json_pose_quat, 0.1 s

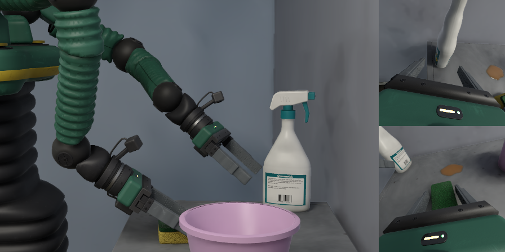R 477 -313 33, 83 3 -56, 4 -100 0, 78. L 630 -89 79, 72 -27 -64, -35 -94 0, 99. Camera 441 -1477 394, 4 99 -15, 100 -4 0
{"right": {"position": [0.477, -0.313, 0.033], "rotation": [0.010, -0.884, -0.017, -0.468], "gripper": 0.078}, "left": {"position": [0.630, -0.089, 0.079], "rotation": [0.074, 0.892, -0.162, 0.416], "gripper": 0.099}}

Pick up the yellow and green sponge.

{"right": {"position": [0.477, -0.312, 0.030], "rotation": [0.011, -0.884, -0.016, -0.468], "gripper": 0.038}}
